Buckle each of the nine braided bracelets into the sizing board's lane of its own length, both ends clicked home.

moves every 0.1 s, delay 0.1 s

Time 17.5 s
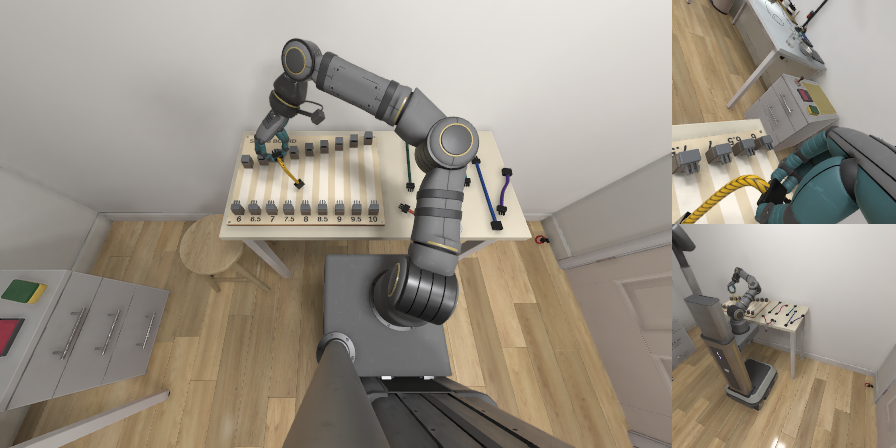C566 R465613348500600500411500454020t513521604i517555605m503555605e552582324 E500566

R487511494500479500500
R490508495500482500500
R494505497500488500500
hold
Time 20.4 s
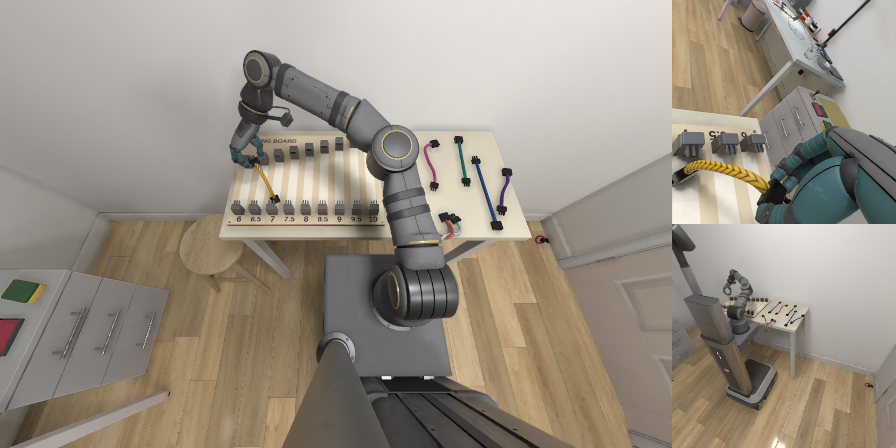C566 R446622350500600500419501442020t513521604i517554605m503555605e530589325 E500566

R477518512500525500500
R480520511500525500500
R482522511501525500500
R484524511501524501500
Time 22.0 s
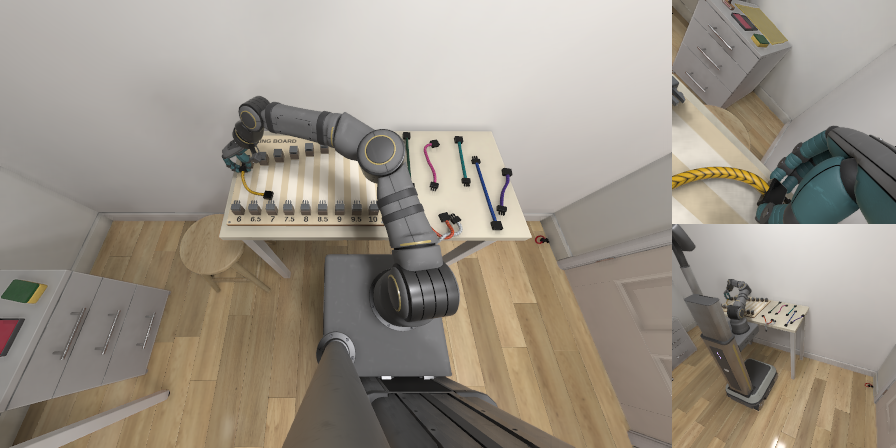C566 R430642360501600500400501503020t513521604i518554605m503555605e526590325 E500566

R501500510
R501499511t503527490m500491496
R501499512
R502499512500498500500
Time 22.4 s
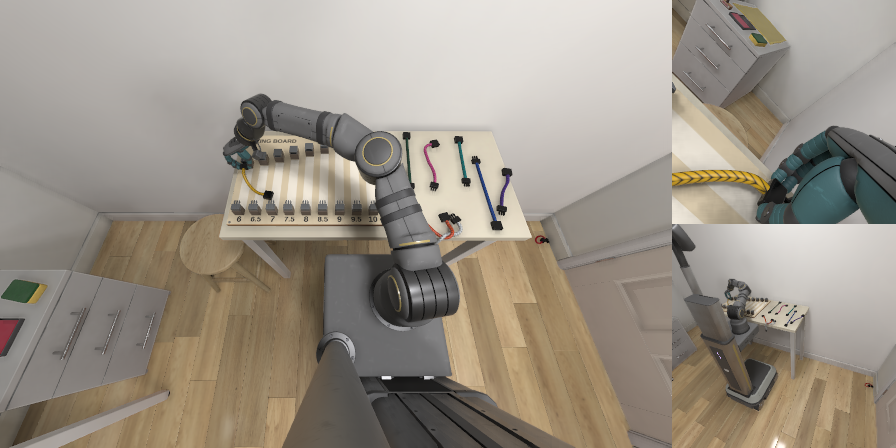C566 R430642363500600500400500504020t513522604i516554605m503555605e525592325 E500566

R503499512501497500500
R504499513501496500500
R504499514501497500500
R504499514500497500500t499526490i500482493
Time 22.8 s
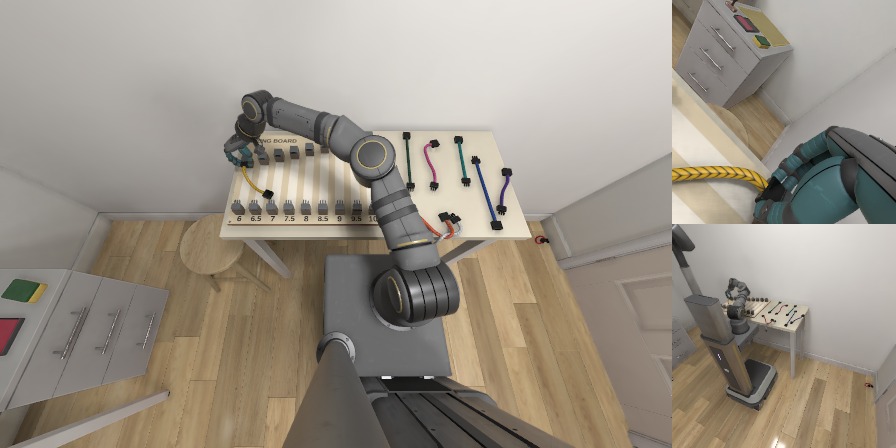C566 R430642366500600500400500499020t516522604i517555605m503555605e522594325 E500566

R504499512
Rt498526490
hold
hold
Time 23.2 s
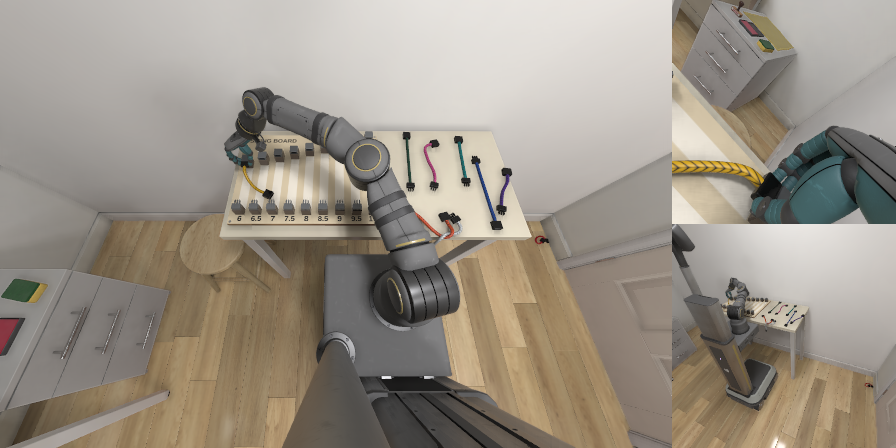C566 R431642367500600499400500496020t519522604i517555605m503555605e520596325 E500566

hold
R503500505
R502500502
R502500499
R501500497e506500502
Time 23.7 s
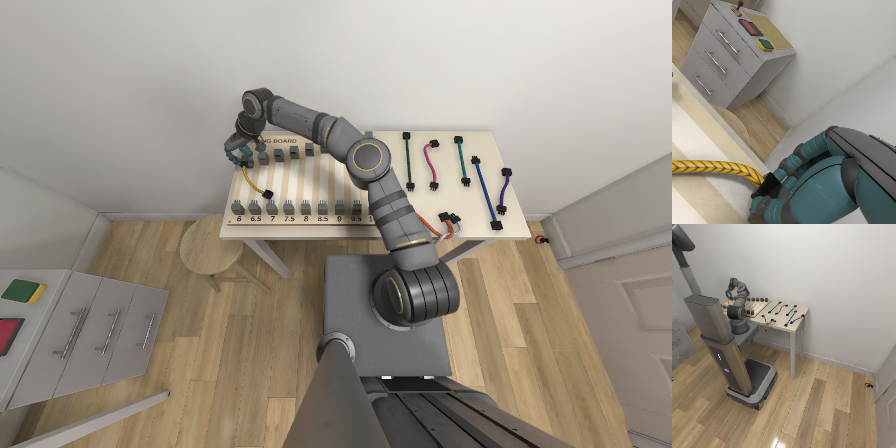C566 R430642367500600499400500496020t519522604i517555605m503555605e520595325 E500566

R501500497
hold
hold
hold
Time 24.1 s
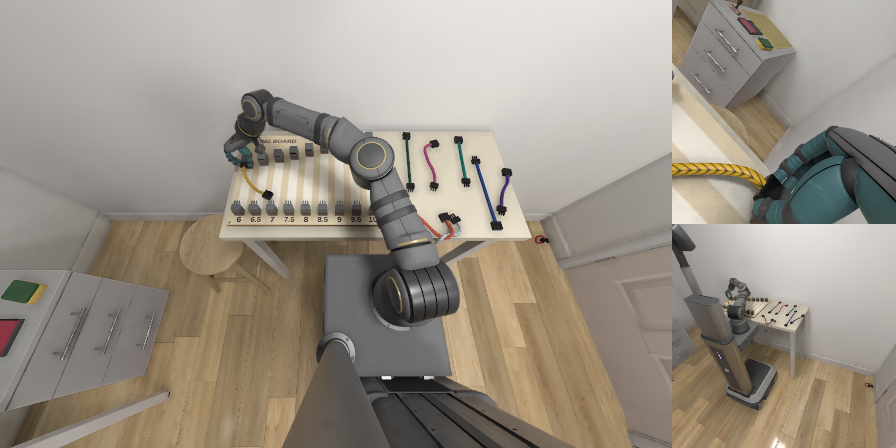C566 R430642365500600500400500497020t517522604i516555605m503555605e521595325 E500566

Rt500514496i501491497m501495498
Rt501500500i501500500m500499500
Rt500499500i500501500m500501500
Rt500499500i499501500m500502500
Rt500499500i499502500m500502500
R501499500t500498500i500503500m500503500
Rt500497500i500503500m500503500
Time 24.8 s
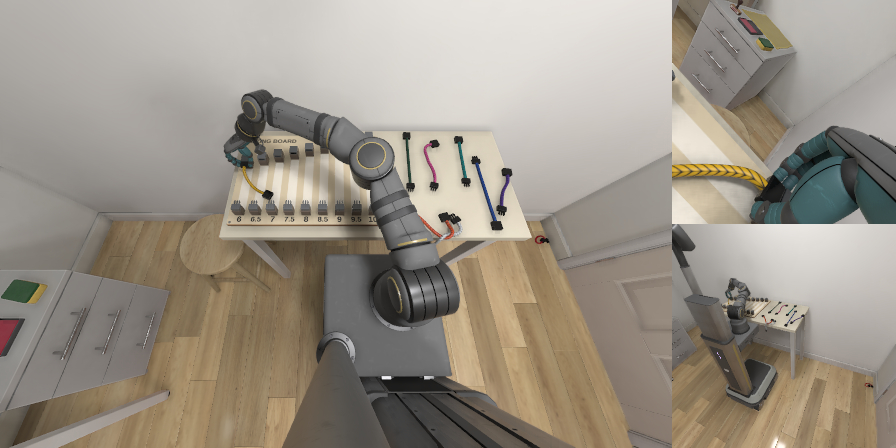C566 R430642365500600500400500497024t517520605i516557605m503557605e521595325 E500566

hold
Rt498499500i501502500
Rt497500500i501501500
R501497500500499501500t497497500i501503500m500503500
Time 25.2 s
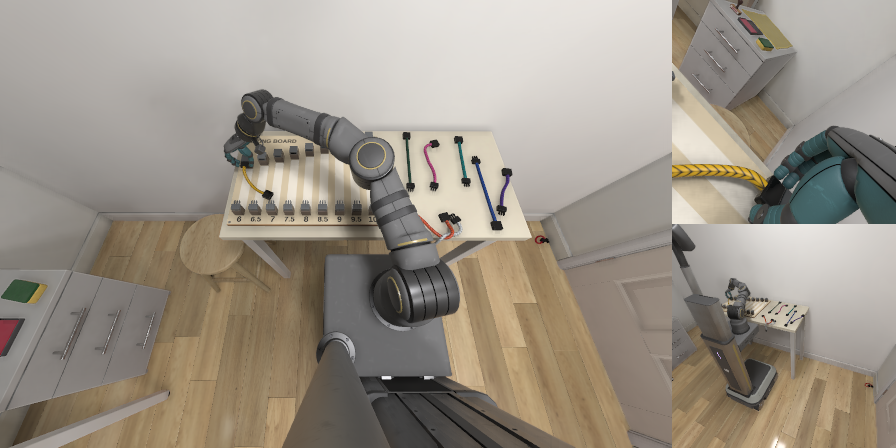C566 R430642365500600500400500497030t517517605i516560606m503560605e521595325 E500566

R501494500500497501500t497497500i501503500
R502489499500493501500t498498500
R504486497500487500500
R507484493500483500500
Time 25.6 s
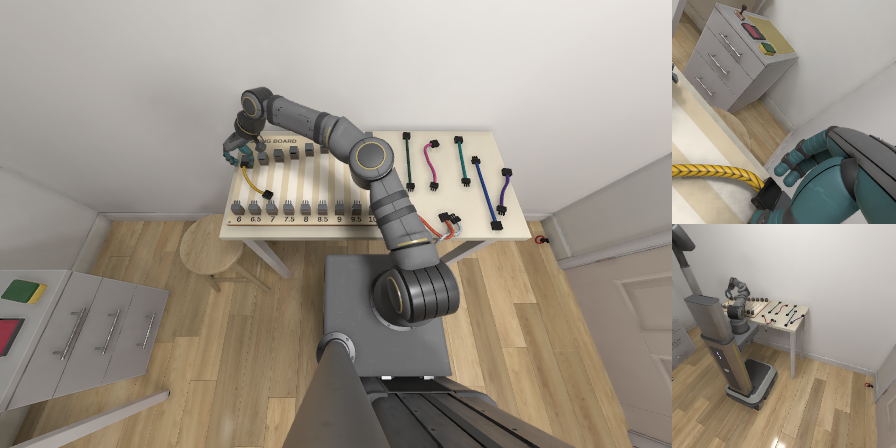C566 R430640365499600500400499493035t513515605i517564606m503563605e521595325 E500566

R510486490500479500500
R512488486500478500500
R513491484500477500500
R514493481500477500500
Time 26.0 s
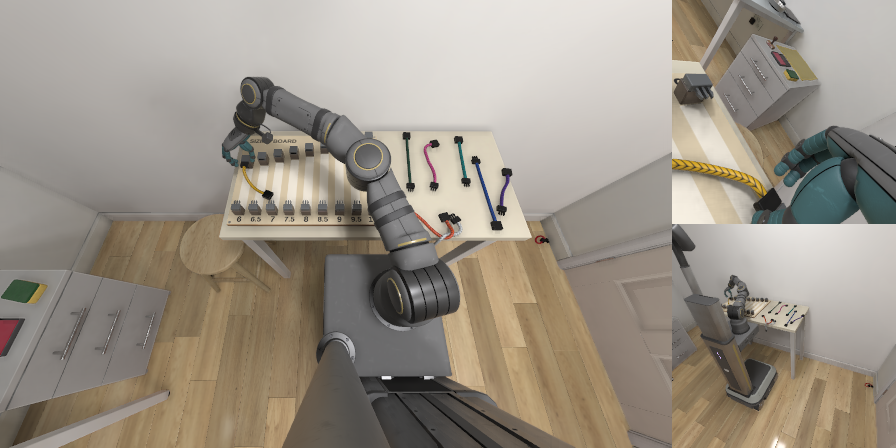C566 R433636362499600500405499469035t513515605i517564606m503563605e519596324 E500566

R515495480500476500500
R514498479500476500500
R513500479500476500500
R512502480500477499500
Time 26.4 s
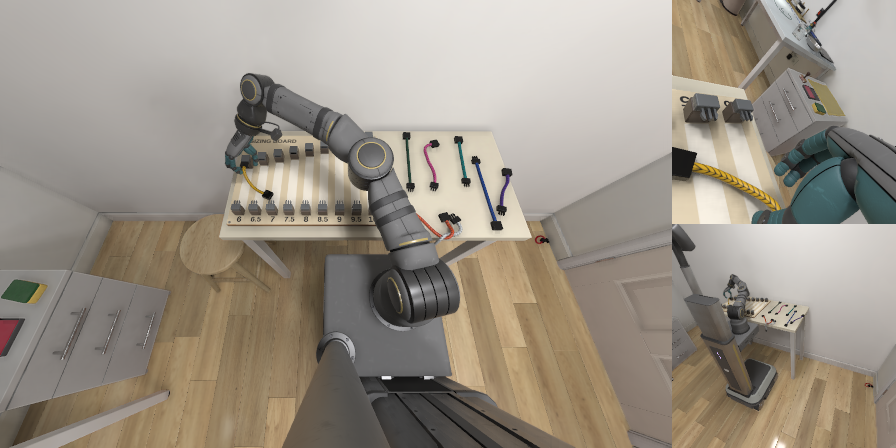C566 R438635355499600501417500444035t513515605i517564606m503563605e520595325 E500566

R512501480500477499500
R512501481500477500500
R514501481500477500500
R515501483499478500500
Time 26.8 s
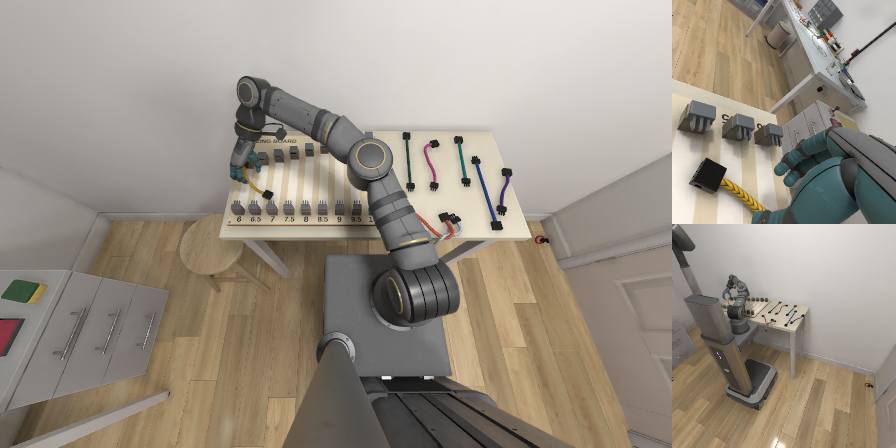C566 R441635349500600501433500426035t513515605i517564606m503563605e520596325 E500566

R514501485499480500500e500505501
R511501488500484500500
R509501491500489500500
R506499494500493499500
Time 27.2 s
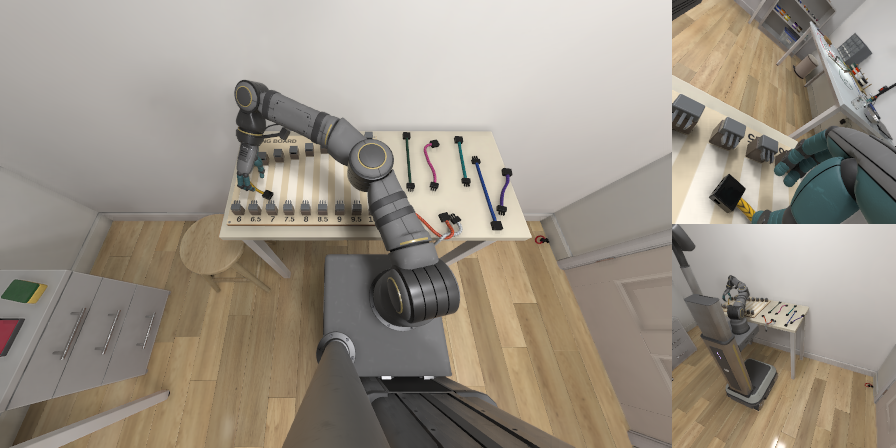C566 R446636343499600500454500411035t513515605i517564606m503563605e520597325 E500566

hold
hold
R501500500500500500500
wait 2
R499501502500502500500t500506500i500494500m501495500
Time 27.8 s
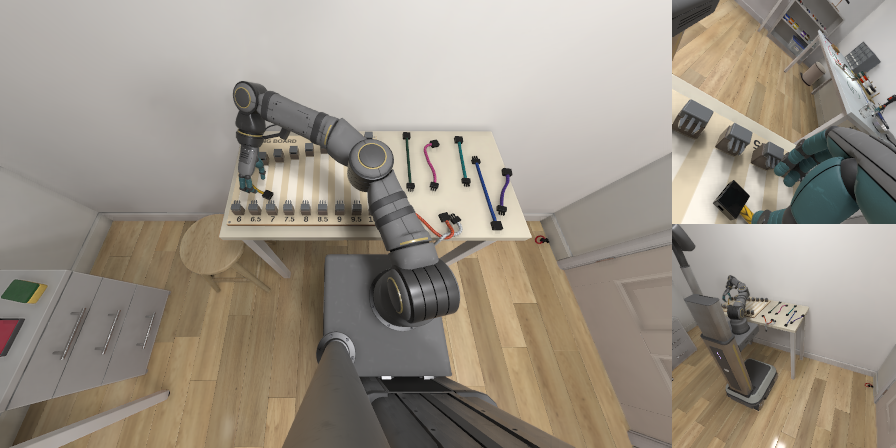C566 R447636342500600500458500409035t513515605i517564606m503563605e520597325 E500566

R497504504500504500500
R494513508500506500500t500501500i500499500m501500500
R492521509500508500500t500505499i500497499m500498499
R493526508t500501500i500499500m500498500
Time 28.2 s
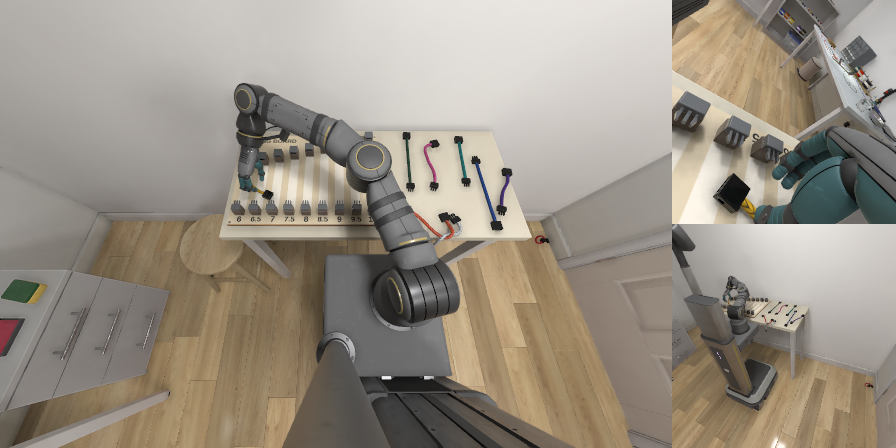C566 R445639344500600500454500411028t513519605i517560606m504560605e520597325 E500566

R496526504500504500500t500504499i500496499
R499522502t500507499i500494499m500498500
R501516500t500499500i501500500m499500500
R501509500t500498501
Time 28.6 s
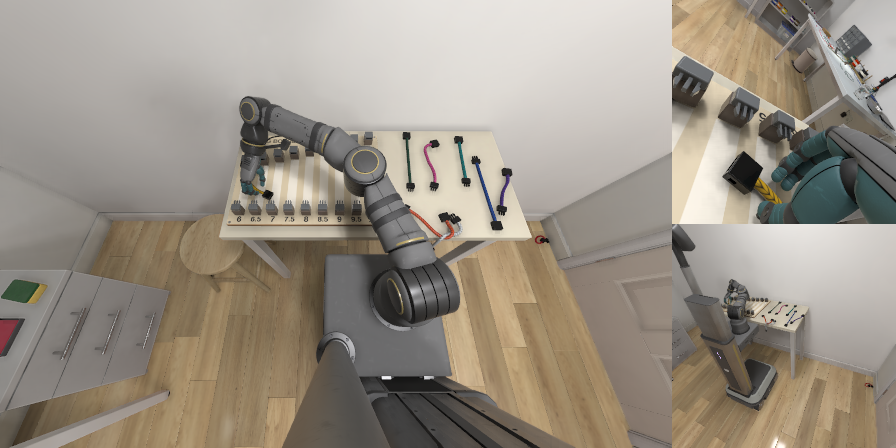C566 R444647345500600500450500413018t513525604i517555604m504557605e518601325 E500566

R501504500i500503501
hold
Rt500503500i500498500m501497500
Rt500506500i500495500m501495500
Ri500495500
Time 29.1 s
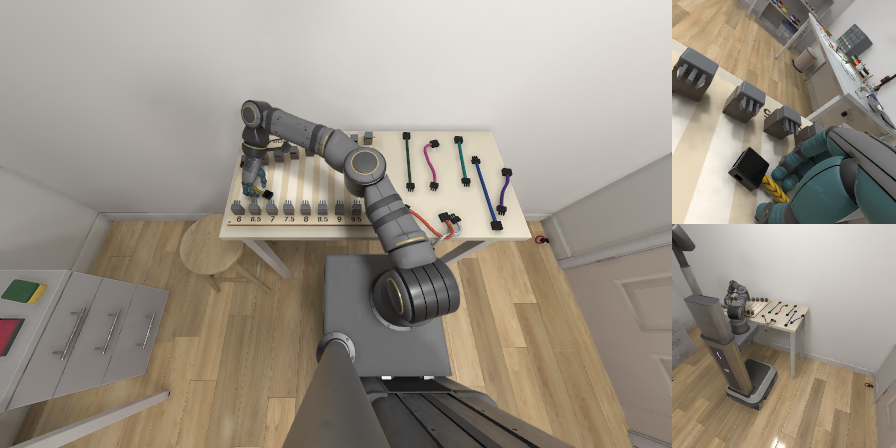C566 R444649345500600500450500413022t513522605i518557605m503557605e518602325 E500566

Rt500505500i500495500m500495500
Rt500505500i500495500m500495500
Rt500505500i500494500m500495500
Rt500506500i500494500m500495500
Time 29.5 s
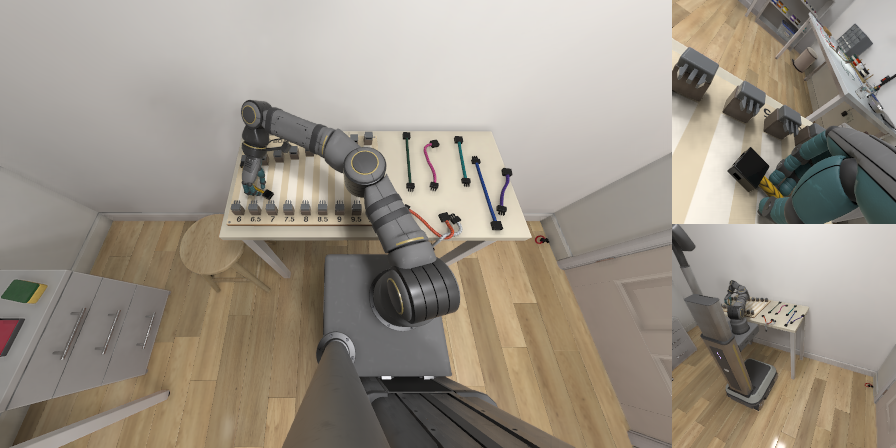C566 R444649345500600500450500413011t513527605i518551606m504551605e518602325 E500566

Rt500506500i500494500m500495500
Rt500508499i500493499m500495500
Rt499504498i500492498m500494499
Rt499504498i500496499m500493499
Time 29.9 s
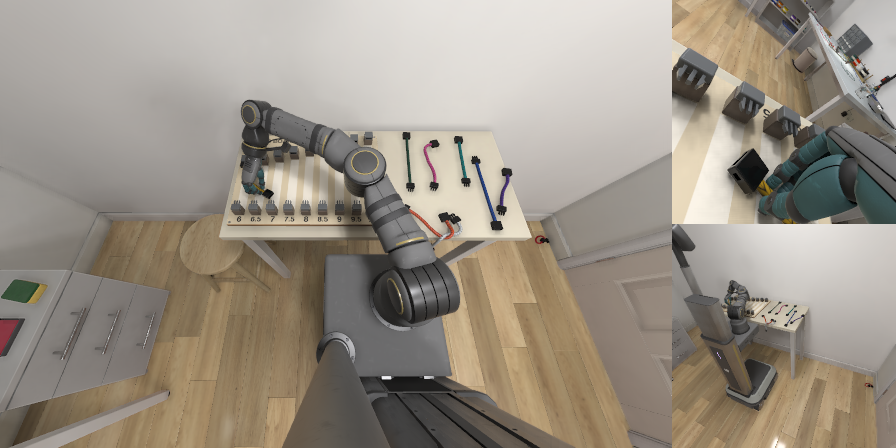C566 R444649345500600500450500413006t513528606i518547607m504547606e518602325 E500566

Rm500492499
Ri499497499m500497499
Rt500512497i499494498m500498498
Rt500517495i499491497m500497497
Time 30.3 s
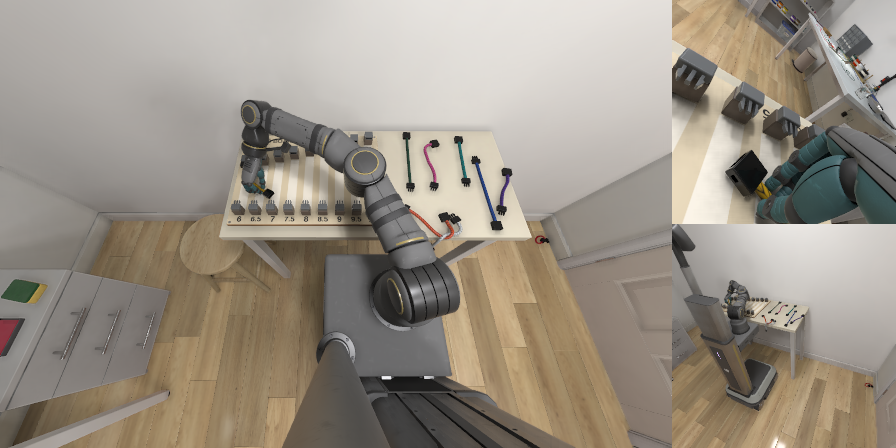C566 R443649345500600500450500413006t513525606i518545606m503543607e518602325 E500566

Rt501520494i499489496m500495497
hold
hold
R501499500
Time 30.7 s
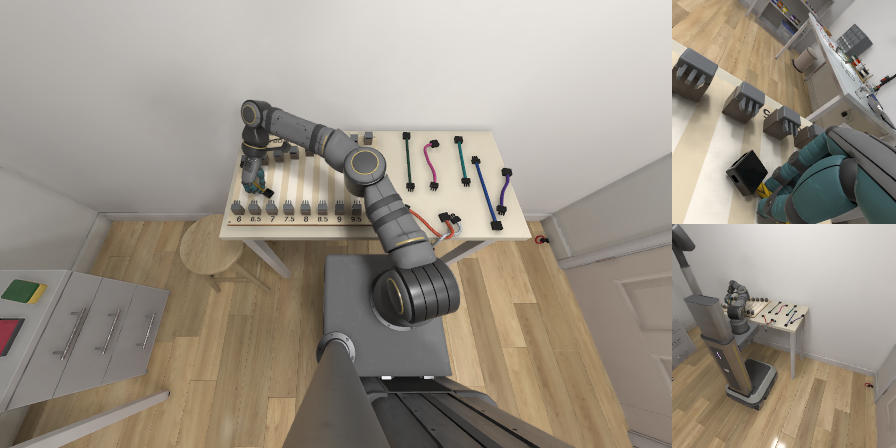C566 R444649345500600500450500413005t513526606i518544606m503544606e518602325 E500566

R501494500
R502486501
R509476505500497501500
R515473510500494501500
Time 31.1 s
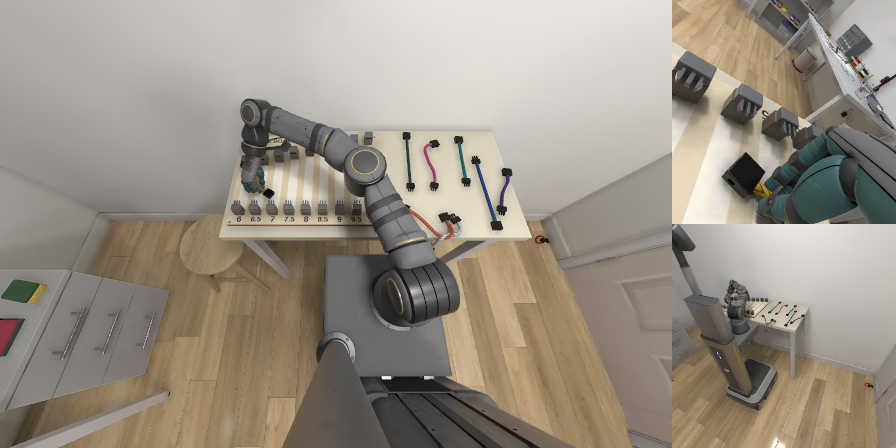C566 R444647345500600500450500413005t513527606i518544606m502544606e518602325 E500566

R515490513500492500500
R510511512500493500500
R503523509
R500522505500498500500
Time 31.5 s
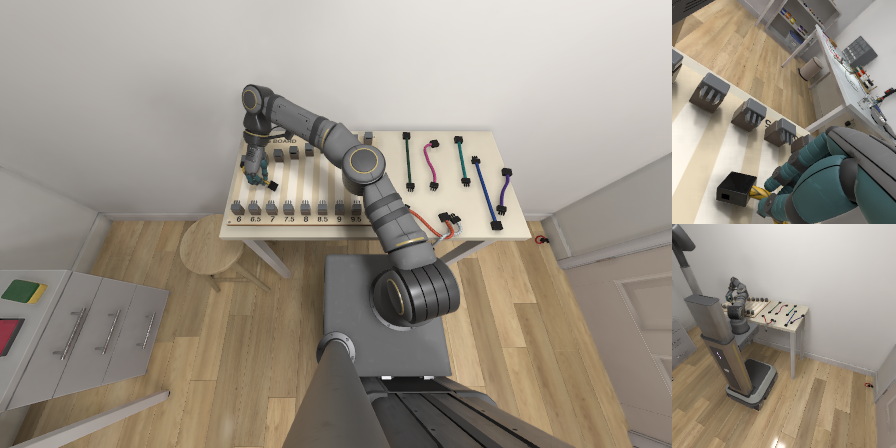C566 R447642348499600500456500410005t513527606i518544606m502544606e516600324 E500566

R499513502t500514495i499495497m501498498
Rt500504498i499504499m501506499
Rt499497499i499511500m501511500
Rt499495499i500510499m501510500
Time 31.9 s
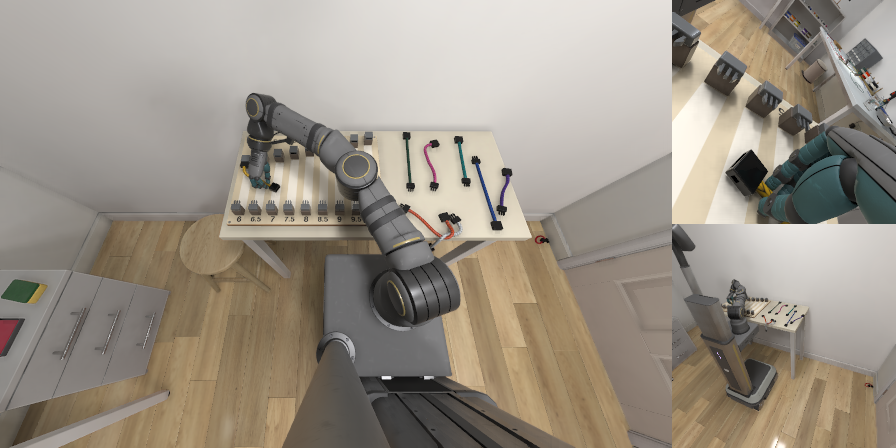C566 R447649350500600500458500409006t513528605i518547606m503546605e514603323 E500566

Rt499494499i500509499m500507500
Ri500506499m500503500
Rt500499500i500501500
R501498500t500497501i500502501m500503500
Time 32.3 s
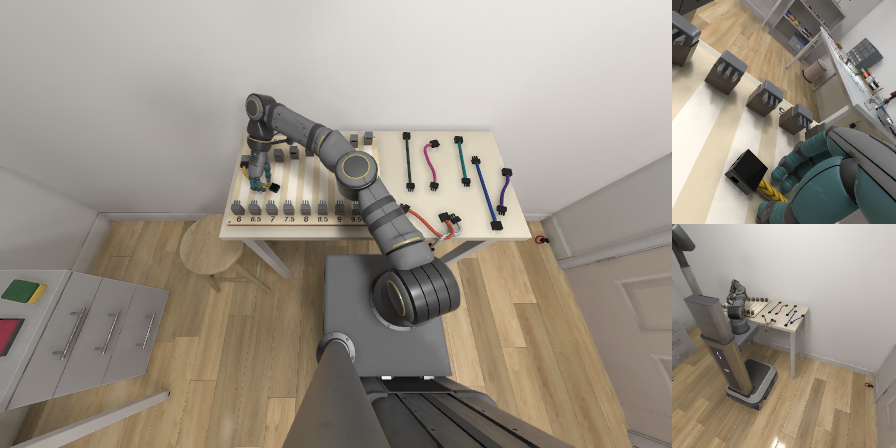C566 R447649350500600500458500409020t513523604i518556605m504556605e514603323 E500566

R500492500t500493501i500506501m500508500
R501484500t500493500i500506500m500507500
R504472499
R508465497
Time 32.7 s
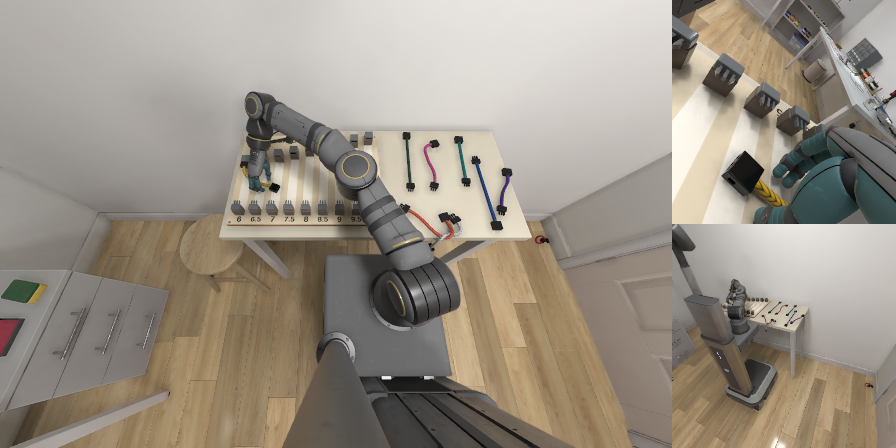C566 R447647350500600500458500409032t512517605i518562606m503562605e514602323 E500566

R511468496e517487505
R512478495
R509489496
hold
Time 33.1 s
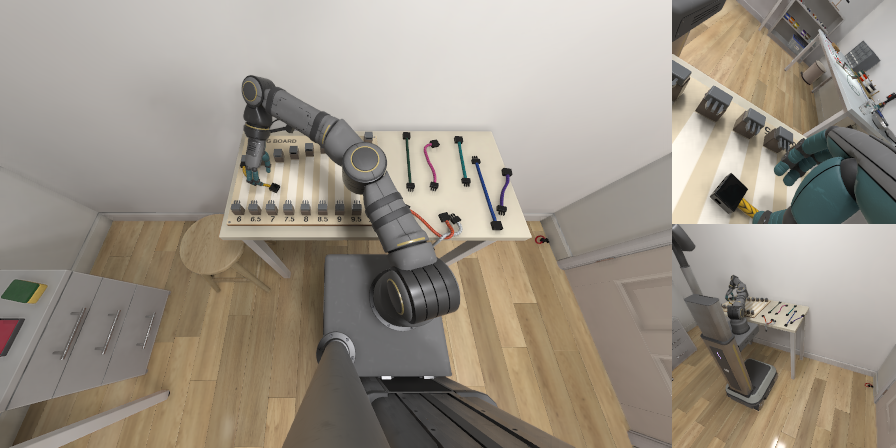C566 R450637349500600500458500409035t512515604i518563605m503564605e518598324 E500566

hold
R501499500
hold
R501500500
R503505499500499500500
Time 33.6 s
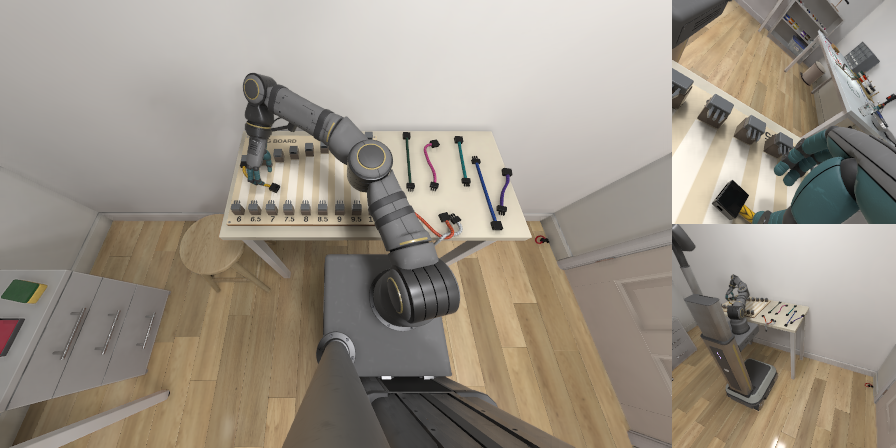C566 R451636348500600500458500409035t512515604i518564605m503564605e520597325 E500566

R505513499
R508524498500498500500
R510532498500498500500
R509530498500498500500
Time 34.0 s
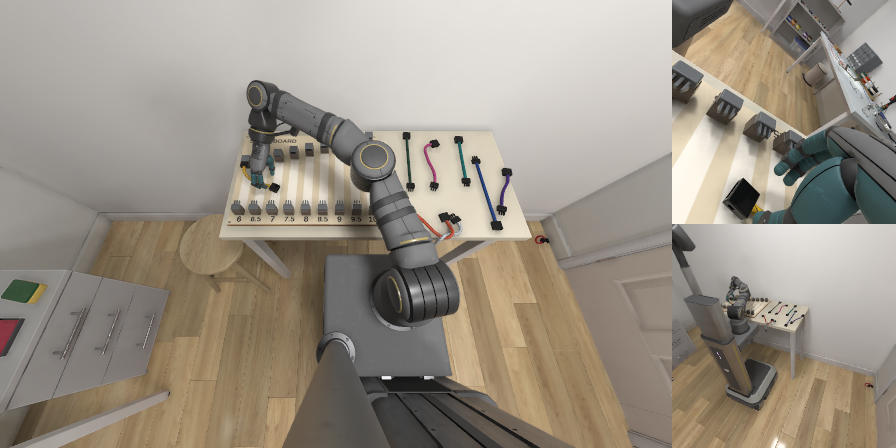C566 R452640348500600500459500409035t512515604i518564605m503564605e522598326 E500566

R506523499
R503512499
hold
R501501500
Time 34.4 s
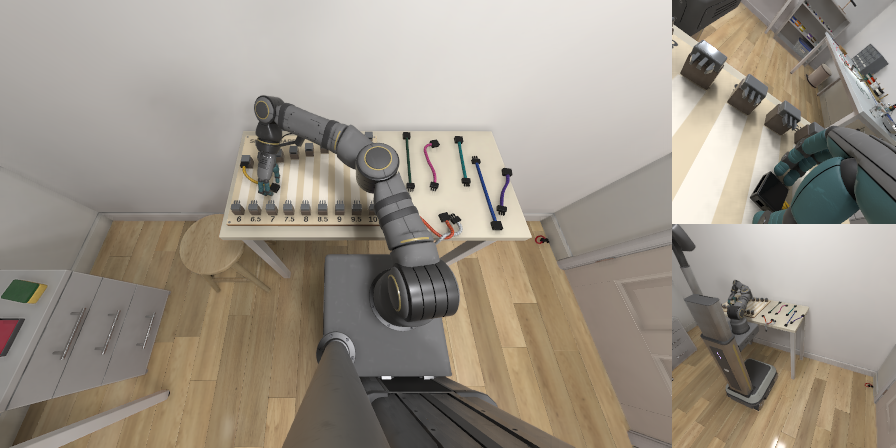C566 R454648347500600500461500408035t512515604i518564605m503564605e525602327 E500566

Rt500503500i500498500m500497500
Rt500505500i500495500m500495500
Rm500495500
Rt500504500i500495500m500495500
Rt500504500i500496500m500495500
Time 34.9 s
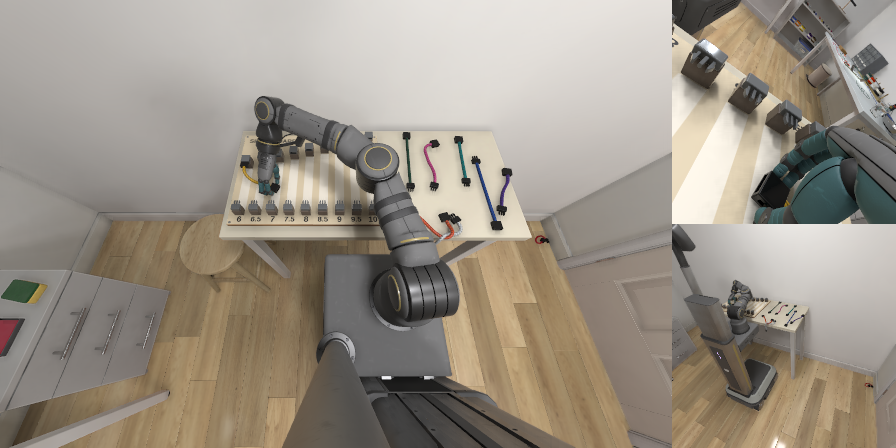C566 R454649347500600500461500408029t512518604i518561605m503560605e525602327 E500566

Ri500496500m500495500
Rt500499500i500495500m500499500
Rt501506499i500497499m500498499
Rt501514496i500493498m500496498
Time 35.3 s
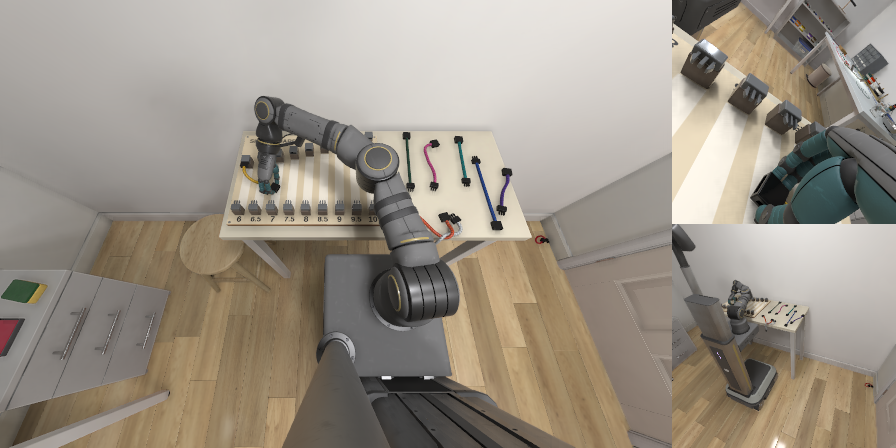C566 R454649347500600500461500408023t512520605i518556605m503556606e525602327 E500566

Rt502521494i499490497m500494498
Ri499490497m500494498
Ri499488496m500493497
hold
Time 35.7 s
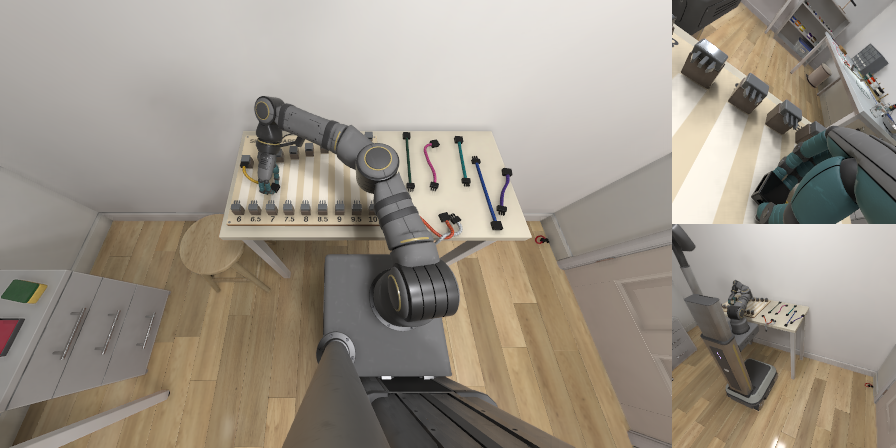C566 R454649347500600500461500408021t513522604i517556605m503556605e525602327 E500566

hold
R501496500500502500500
R500492499500505500500
R499487499500510500500
